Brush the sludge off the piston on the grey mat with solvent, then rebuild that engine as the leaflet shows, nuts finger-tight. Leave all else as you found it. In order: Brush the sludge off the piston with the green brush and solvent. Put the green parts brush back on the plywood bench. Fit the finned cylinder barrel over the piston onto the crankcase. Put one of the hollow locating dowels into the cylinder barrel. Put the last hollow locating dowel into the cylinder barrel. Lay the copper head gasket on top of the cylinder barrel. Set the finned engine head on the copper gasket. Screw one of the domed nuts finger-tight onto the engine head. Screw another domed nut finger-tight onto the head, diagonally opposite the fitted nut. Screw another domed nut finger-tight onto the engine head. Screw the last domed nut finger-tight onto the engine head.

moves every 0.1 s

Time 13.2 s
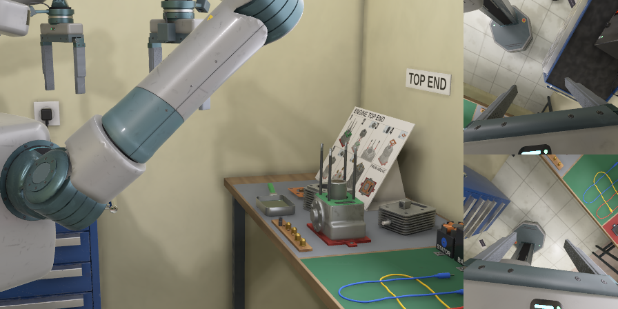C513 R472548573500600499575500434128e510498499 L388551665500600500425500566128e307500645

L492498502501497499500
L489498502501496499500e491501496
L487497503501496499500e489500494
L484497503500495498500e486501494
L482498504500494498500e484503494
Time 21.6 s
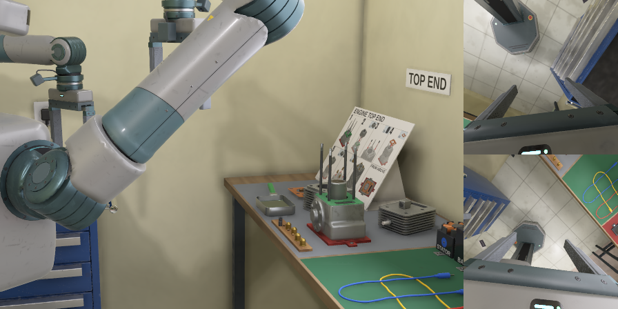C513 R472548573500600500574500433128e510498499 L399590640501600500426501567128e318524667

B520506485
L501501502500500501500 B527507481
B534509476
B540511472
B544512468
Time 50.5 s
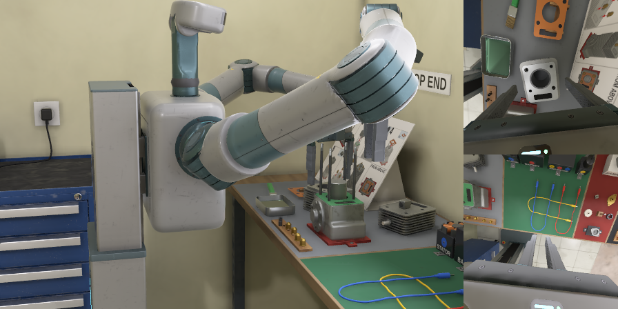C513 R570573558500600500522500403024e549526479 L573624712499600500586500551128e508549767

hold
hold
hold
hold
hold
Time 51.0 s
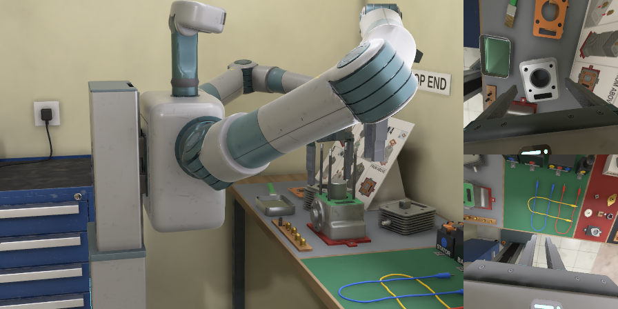C513 R570573558500600500522500403024e549526478 L573624712500600500586500551128e508549767

L498499502
hold
hold
hold
hold
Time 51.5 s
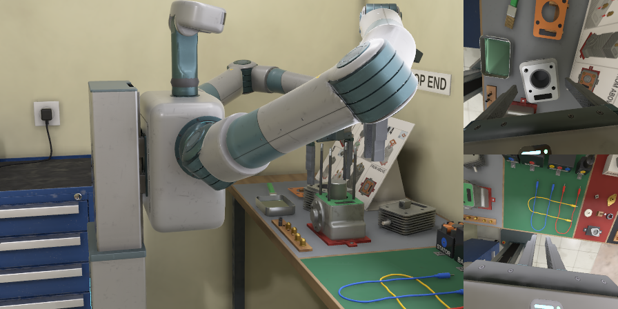C513 R570573558500600500522500403024e549526478 L573624713500600500586500551128e507549767

L499510500
L499521500
L499528500
L499528500e506511499
L499523500
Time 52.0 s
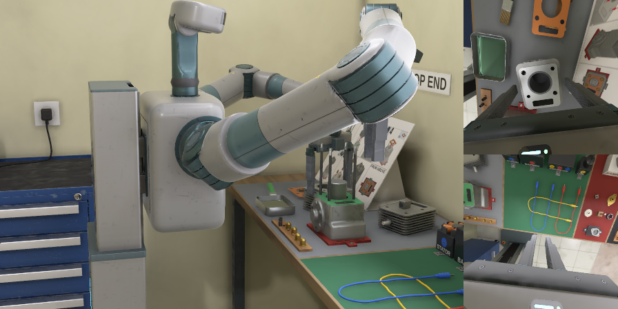C513 R570573558500600500522500403024e549526479 L573632713500600500586500551128e508553767

L499518500
L499511499
hold
hold
hold
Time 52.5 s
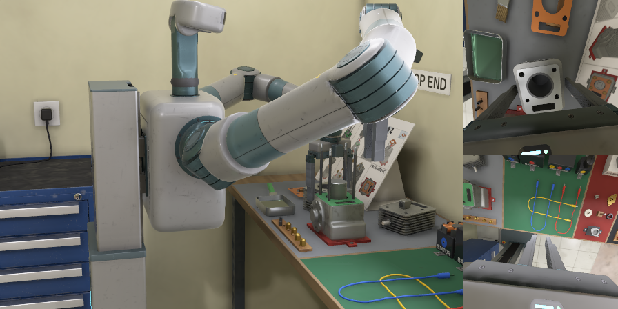C513 R570573558500600500522500403024e549526478 L573637712500600500586500551128e509555767

hold
L499499500500500500460
L499499500500500500460
L499499500500500500460
L499499500500500500490
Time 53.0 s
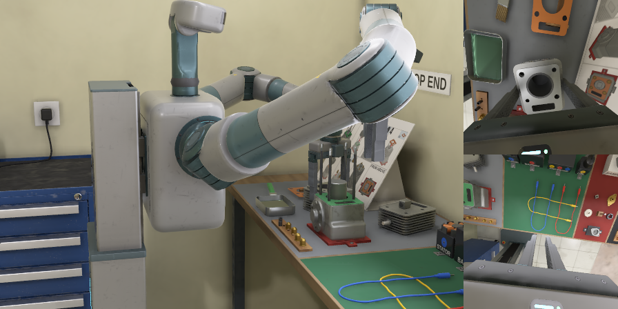C513 R570573558500600500522500403024e549526478 L573637712500600500586500551108e509555767

L499491500500500500490
L499476500500500500490
L499455499500502500500
L500432497500503499500e496469495
L499417494501505499500e497462492
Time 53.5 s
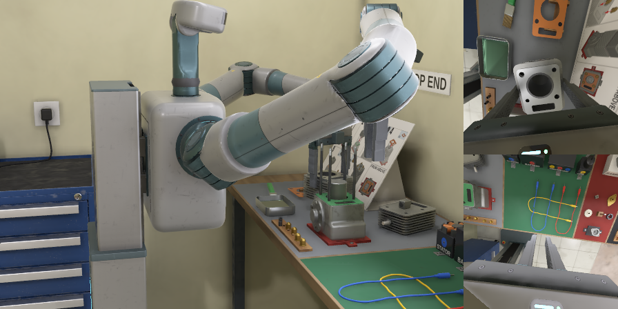C513 R570573559500600500522500403024e549526478 L573624712499600500587501549108e508550767

L500411491501505499500e499461490
L500411487501506500500e503462487
L501415483500506500500e506461483
L501418476500506500500e510460479
L501420469500506499500e513459475
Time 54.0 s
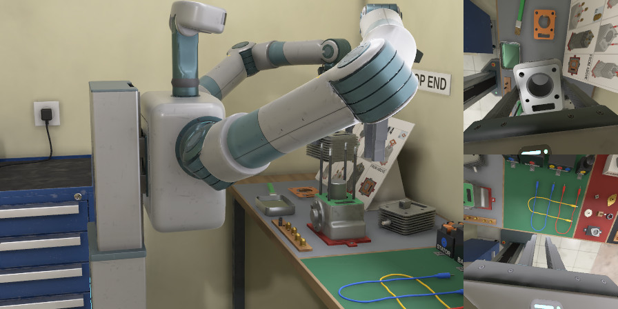C513 R570573559500600500522500403024e549526479 L573590706499600500591501542108e509535762

L501425459500506499500e518459470
L501433449500506499500e523460464
L502447439500506499500e528463459
L503462430500506499500e532467455
L504476424500505500500e535472451
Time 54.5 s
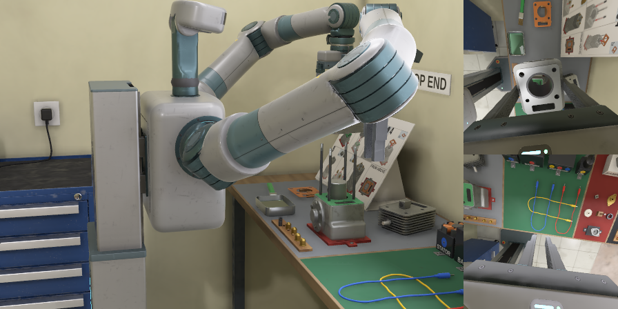C513 R570573558500600500522500403024e549526479 L575568684500600500594500534108e518519748

L503486420500505500500e537477448
L503493419500506500500e537481445
L503496419500506500500e536484443
L503498419500506499500e535486441
L502499421500505499500e533489439
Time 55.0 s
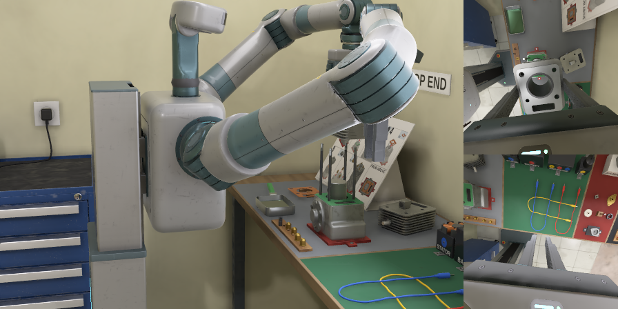C513 R570573558500600500522500403024e549526479 L577567650500600501596500527108e532510725

L502502428500505499500e528492443
L501505441499504500500e523497452
L501505459499503500500e516500466
L500502479e510501481
Le505501492
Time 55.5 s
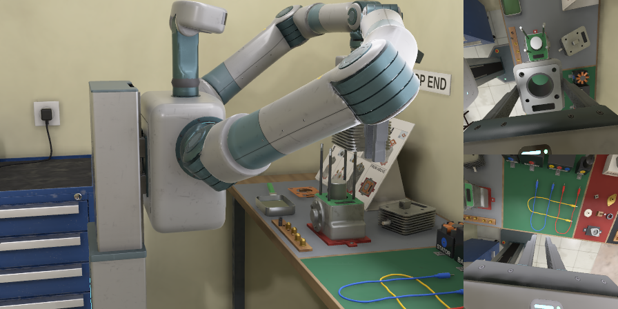C513 R570573558500600500522500403024e549526479 L578570630500600500598500522108e541508707

hold
hold
hold
L495497517
L490499535e488505531
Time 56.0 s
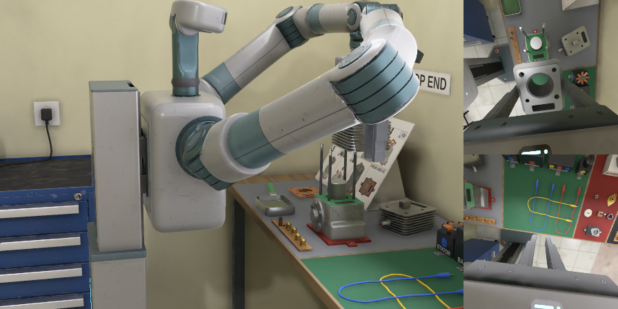C513 R570573558500600500522500403024e549526479 L577570632500600500598500522108e541509708

L486500553e482508546
L484500560e477509551
L485500557e478509546
L487500548e480509539
L490499537501501500500e484508529
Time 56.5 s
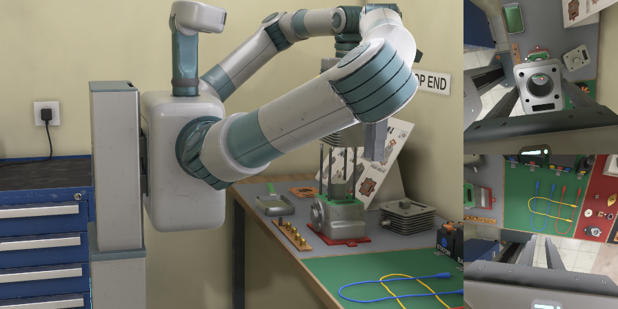C513 R570573558500600500522500403024e549526479 L572572654500600500598500522108e533512727

L492498527e488506521
L494499517e493505513
L496501509e497503507
Le500502502
hold
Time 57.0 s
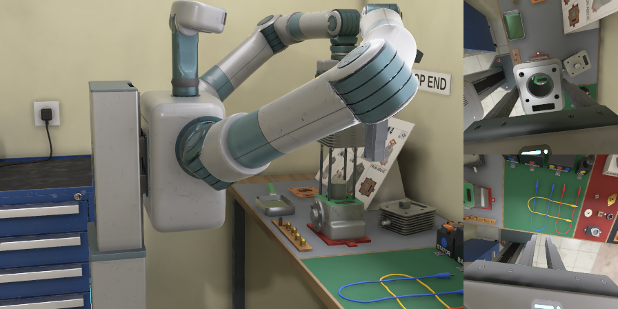C513 R570573558500600500522500403024e549526478 L571574660500600500598500521108e529514733

hold
hold
hold
hold
hold
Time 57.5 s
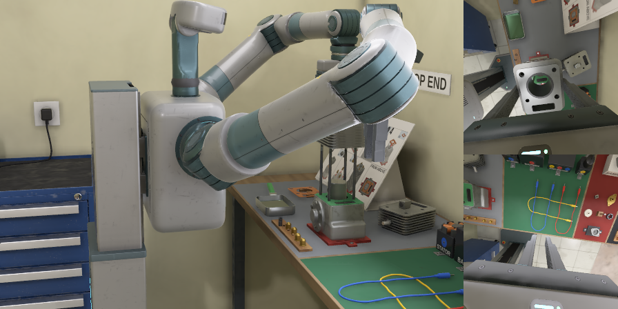C513 R570573558500600500522500403024e549526478 L571574660500600500598500521108e529514733

L497495500
hold
hold
hold
hold
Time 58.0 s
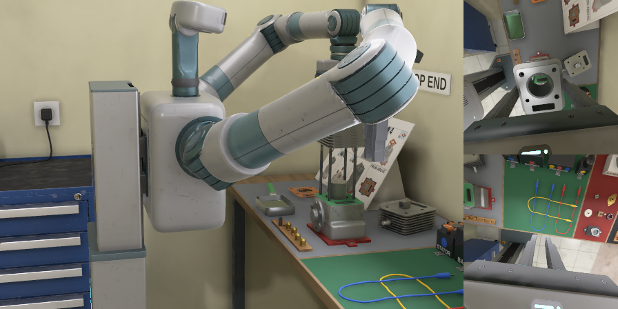C513 R570573558500600500522500403024e549526478 L571574660500600500598500521108e529514733

L499499501
L499502501
L499505501
L498505501
L498503501
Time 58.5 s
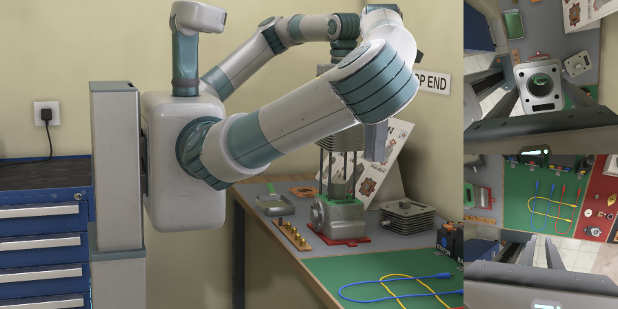C513 R570573558500600500522500403024e549526478 L571577660500600500598500521108e530515734

hold
hold
hold
hold
L499506500
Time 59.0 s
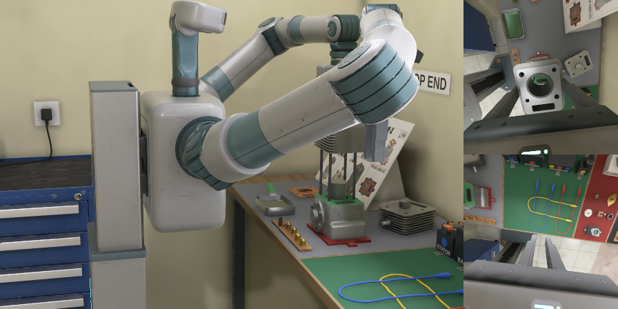C513 R570573558500600500522500403024e549526478 L571577660500600500598500521108e530516734

L499517500e505509502
L498530500e507514504
L498535501e508517505
L498537501e509518504
L498535501e509518504
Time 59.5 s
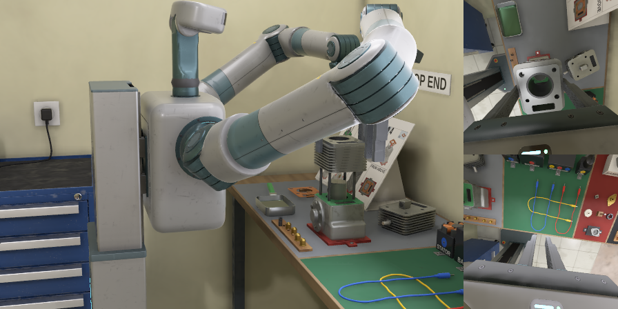C513 R570573558500600500522500403024e549526478 L571590660500600500598500521108e533521736

L498528500e508514502
L498522500e507512502
L498516500e506509500
L498514500e505509501
L498516501e505510501
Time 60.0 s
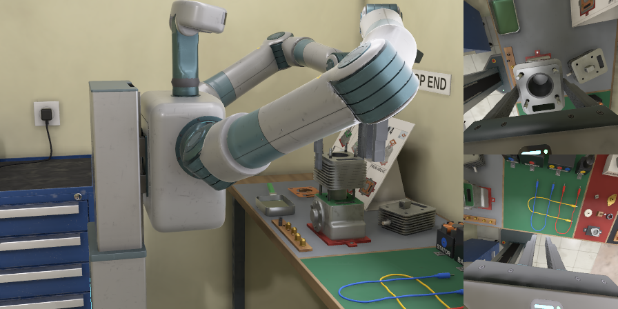C513 R570573558500600500522500403024e549526478 L571601660500600500598500521108e535527736

L498519501e506512501
L498519501e506512501
L498515500e505510500
L499507500e503506500
L498501500e501503501
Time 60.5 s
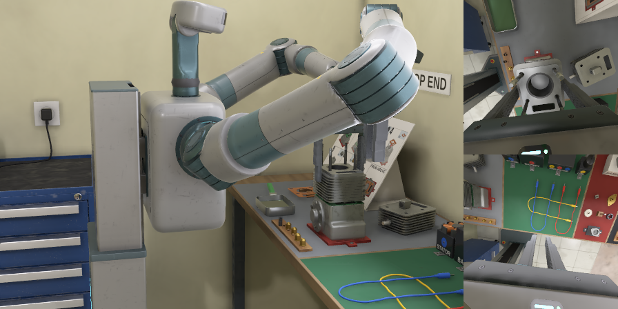C513 R570573558500600500522500403024e549526478 L571610660500600500598500521108e537531737

hold
hold
L498497500
L499498500
L499500500
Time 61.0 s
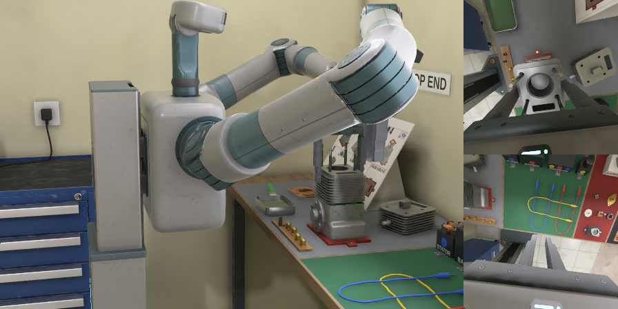C513 R570573558500600500522500403024e549526478 L571610660500600500598500521108e538532737

L499501501
hold
hold
hold
L498496500
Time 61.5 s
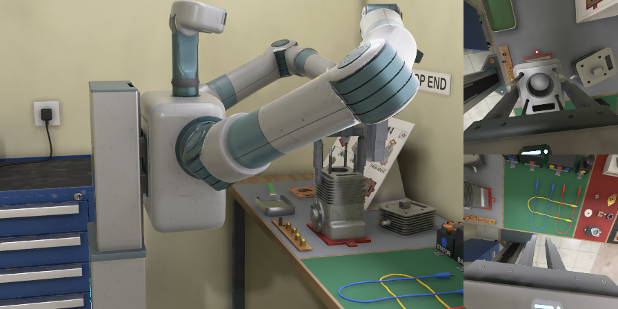C513 R570573558500600500522500403024e549526478 L571612660500600500598500521108e538532737

hold
hold
hold
L498500500500500500520
hold
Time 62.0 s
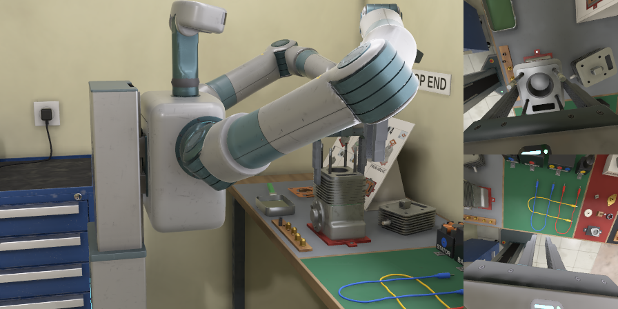C513 R570573558500600500522500403024e549526478 L571611659500600500598500521127e538532737

hold
hold
R498501504 L499497501
R493508519 L499484501e496490499
R487518537 L499466501e492481498
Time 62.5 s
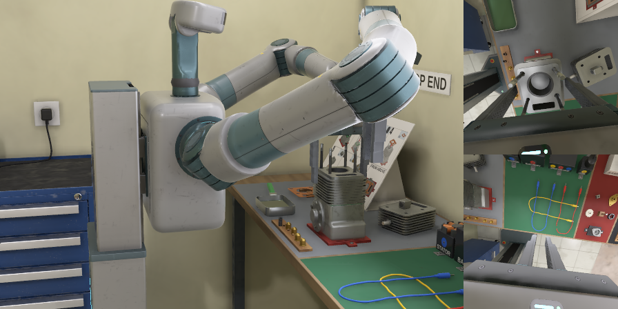C513 R570574559500600500522500402024e549526479 L571610659500600500598500521128e538532737

R482527555 L499444501e487471496
R479533566 L498430504e483468497
R477536572 L497433518e476473507
R476537573 L495448536500499500500e470486521
R476537574 L493478557e465505537
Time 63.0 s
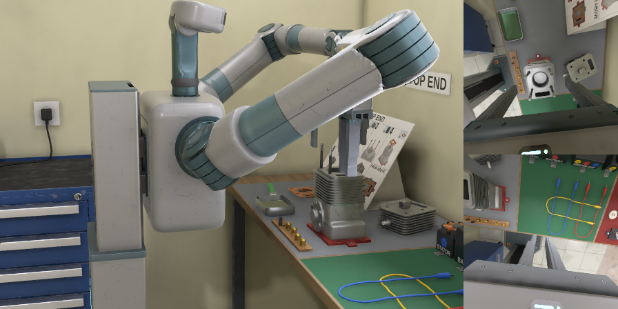C513 R561589587500600499522499402024e563515501 L570585666500600500598500522128e529521738

R476537574 L492506571e462522548
R476537575 L491528577500499500500e461534552
R476538574 L491538578e460540550
R476538574 L491542576e459541546
R476538573 L491543575501499500500e458541541
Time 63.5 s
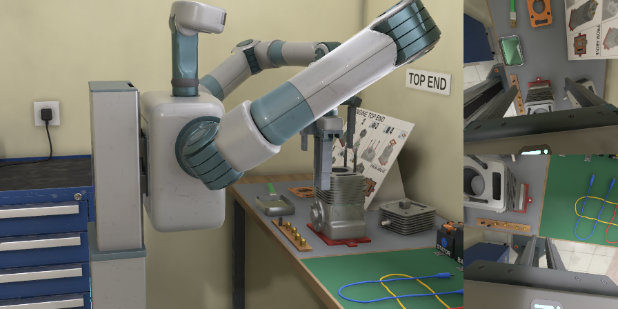C513 R553603614500600499522499402024e575509538 L568595694500600500597500523128e512533759

R477537572 L491543574e457541537
R477538572 L491543574501499500500e457539532
R477538572 L492543574501499500500e456536528
R477538572 L492543574e458534523
R477538572502500500500 L492543574501498500500e461533519
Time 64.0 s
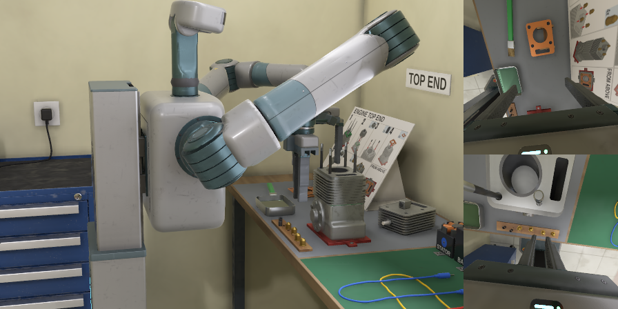C513 R542621647500600499522499403024e578514577 L564616728500600500597500524128e494549772

R478537572 L492544573e463531516
R478537571 L493544570e469527512
R479535567 L493545565e474524509
R482530558 L494542553e481519506
R486523545 L495536539
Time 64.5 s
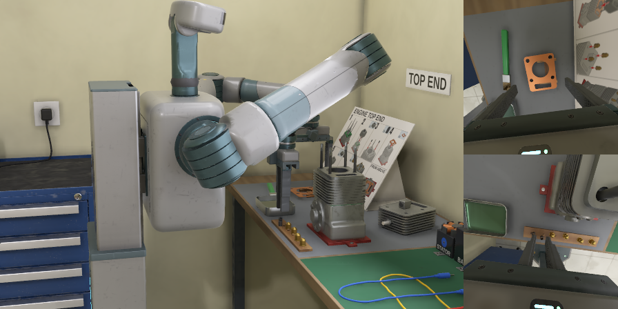C513 R534635674500600499522499403024e572526608 L561634755499600499597501525128e480560778

R491514528 L497523522
hold
hold
L499499498500499500500
hold
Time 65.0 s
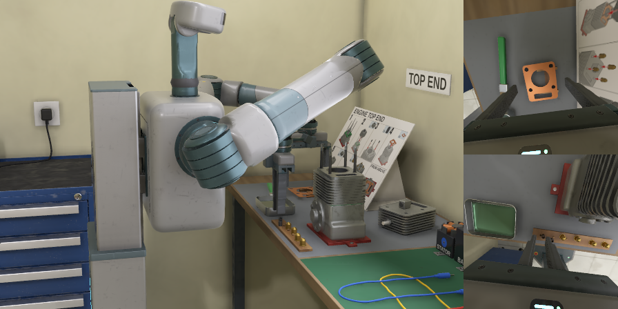C513 R532638679500600500522500403024e570530614 L561639759500600500597500525128e478562778

L499499499
hold
hold
hold
L501498497
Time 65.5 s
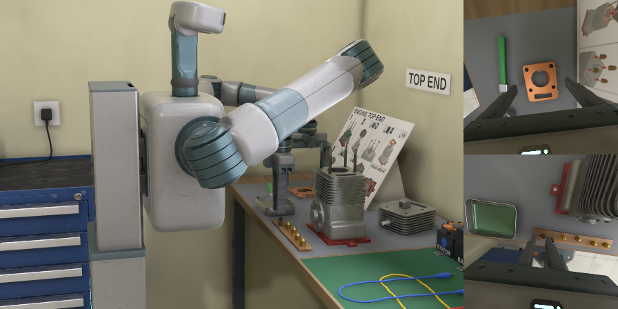C513 R532638679500600500522500403024e570530614 L561639759500600500597500526128e478562778

hold
L501498497
hold
hold
hold
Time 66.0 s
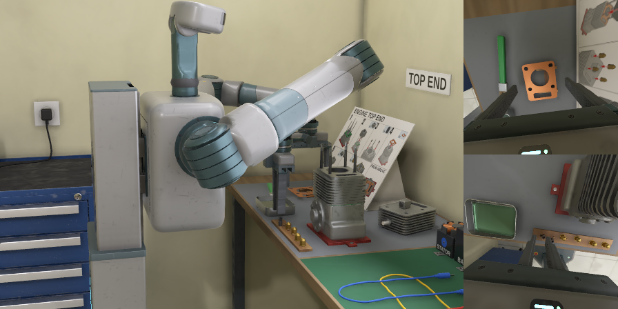C513 R532638679500600500522500403024e570530614 L561639759500600500597500526128e479562778

R499475499 L499499499500500500480
R500452499
R500435499
R499437498e494470483 L499498498
R499455498
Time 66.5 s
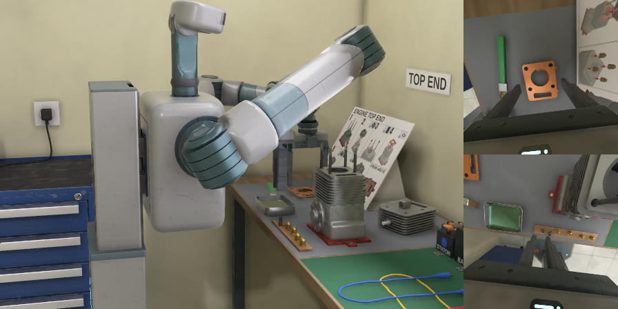C513 R532619679500600500522500403024e569522609 L561639759500600500597500526108e479562778

R499476499
hold
hold
R499499499
hold
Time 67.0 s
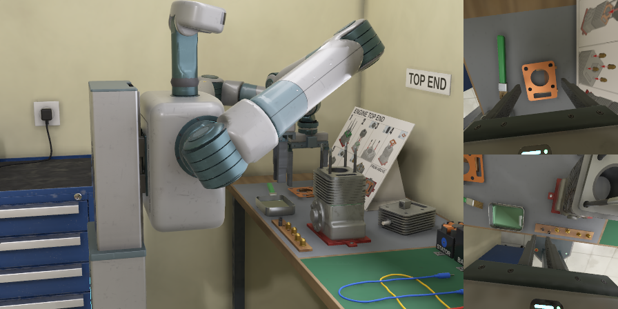C513 R532615679500600500522500402024e568519607 L561639759500600500597500526108e479562778

R499505498
R499517498
R499529498
R500536498
R500538498
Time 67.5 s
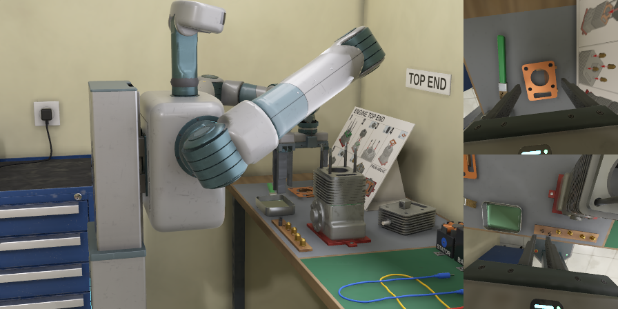C513 R532625679500600500522500403024e569522609 L561639759500600500597500526108e479562778

R500537498e503519512
R499537497
R499535497
R499531498
R500525498
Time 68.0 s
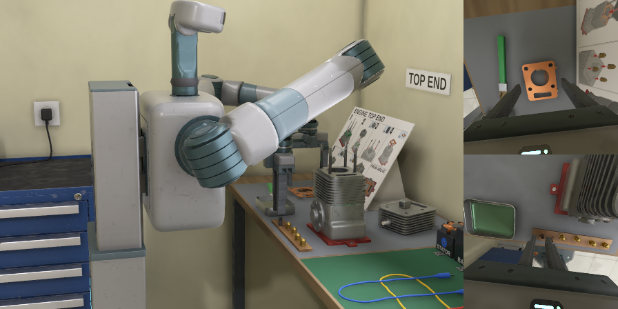C513 R532639679500600500522500403024e570530614 L561639759500600500597500526108e479562778

R500518499
hold
R499503499
hold
hold
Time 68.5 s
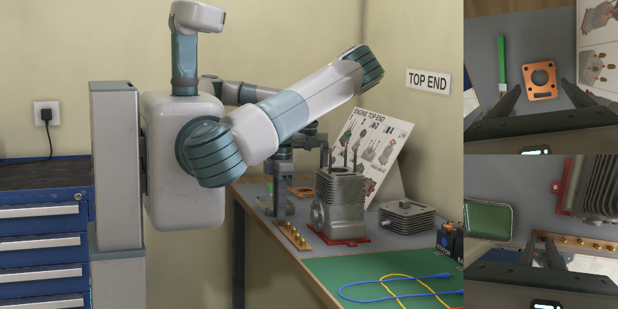C513 R532643679500600500522500403024e571533615 L561639759500600500597500526108e479562778

R500499497
R502499496
hold
R501499497
hold
